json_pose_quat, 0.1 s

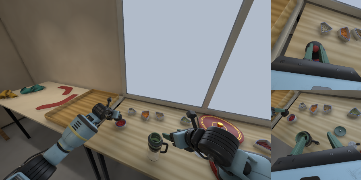R 545 -87 198, 64 35 -68, 47 -88 -1, 74. L 704 276 112, 72 -8 -69, -12 -99 0, 20. Base. Camera 212 20 580, 88 20 -44, 22 -97 0
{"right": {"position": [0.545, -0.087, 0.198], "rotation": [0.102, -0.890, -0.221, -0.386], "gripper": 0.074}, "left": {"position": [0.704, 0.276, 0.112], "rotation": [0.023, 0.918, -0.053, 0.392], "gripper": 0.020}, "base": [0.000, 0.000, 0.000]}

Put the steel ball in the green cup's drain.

{"right": {"position": [0.540, -0.119, 0.191], "rotation": [0.071, -0.908, -0.148, -0.384]}, "left": {"position": [0.704, 0.277, 0.113], "gripper": 0.000}}
